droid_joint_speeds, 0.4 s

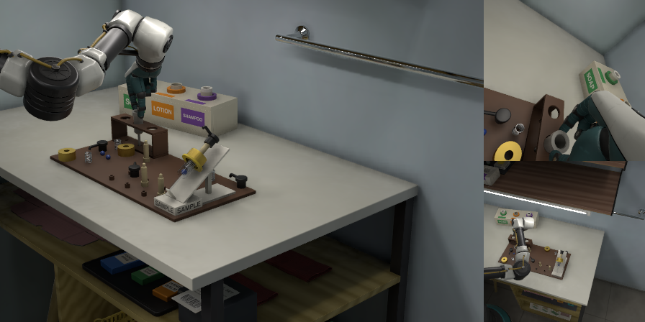R joints 17 65 96 90 -77 -41, 460 -451 904, 0 0 -100, 68 73 0, 14, tips 15 25 124, 16 64 125, 6 44 71, -10 41 63, -21 40 57. Torso joints 298. Base. Camera -1131 -1425 1469, 86 38 -35, 40 -91 0

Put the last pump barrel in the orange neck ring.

[0.16, 0.14, 0.06, 0.13, -0.12, 0.13, 1.00, 0.000, 0.000, 0.000, 0.000, 0.000, 0.000, 0.000, 0.001, -0.008, 0.000, 0.000, -0.007, -0.001, -0.001, -0.004, 0.000, 0.000, 0.000, 0.000]
